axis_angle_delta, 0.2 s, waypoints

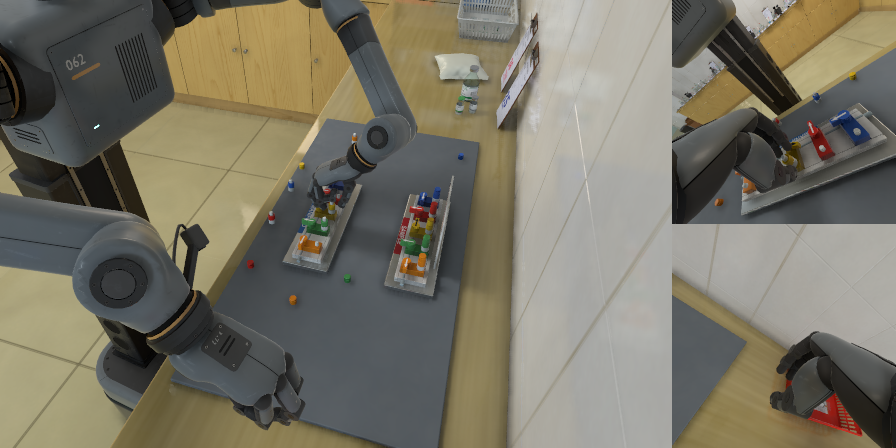R 611 -353 250, 1 1 -100, 100 3 1, 28, tips 17 24 123, 25 68 125, 6 69 124, -13 40 67. L 465 168 80, 0 0 -100, 96 27 0, 22, tips 17 -28 123, 25 -67 125, 6 -66 125, -13 -40 64. Base. Camera 787 -545 755, -29 66 -69, 92 40 0

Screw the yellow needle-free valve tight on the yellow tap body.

right position: 0.0 0.0 0.0; gripper: 2.8; thumb: 0.0 0.0 0.0; index: 0.0 0.0 0.0; middle: 0.0 0.0 0.0; ring: 0.0 0.0 0.0
left position: -0.3 0.1 0.0; rotation: 0.00 0.00 1.00 47.2; gripper: 2.4; thumb: 0.0 0.0 0.0; index: 0.0 0.0 0.0; middle: 0.0 0.0 0.0; ring: 0.0 0.0 0.3
base: 0.0 0.0 0.0
